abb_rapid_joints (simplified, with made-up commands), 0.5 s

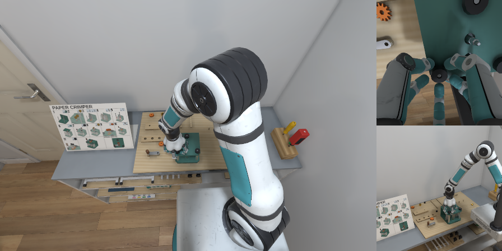R joints -35 26 125 -8 30 -166, 409 227 145, 2 -7 -100, -89 -46 1, 37, tips 0 -26 147, 25 -8 146, 15 21 146, -15 21 147, -25 -8 146. Torso joints 768. Base. Camera 15 185 905, 59 -3 -81, -5 -100 0
MoveAbsJ [-35.3,26.4,125.1,-7.9,29.9,-165.5], v10, fine, tool0;
g_MoveTo 36.6;
Set_thumb [0.0,-26.4,146.5];
Set_index [25.2,-7.8,146.4];
Set_middle [15.4,21.3,146.4];
Set_ring [-15.5,21.2,146.8];
Set_little [-24.8,-8.2,146.5];
Set_torso [767.9];
Set_base [0.0,0.0,0.0];

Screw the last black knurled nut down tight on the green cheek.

MoveAbsJ [-35.2,26.4,125.2,-7.9,29.8,-159.6], v10, fine, tool0;
g_MoveTo 26.2;
Set_thumb [0.0,-21.4,146.5];
Set_index [21.2,-6.8,146.4];
Set_middle [12.4,17.3,146.4];
Set_ring [-12.5,17.2,146.8];
Set_little [-19.5,-6.1,146.6];
Set_base [0.1,0.0,0.0];
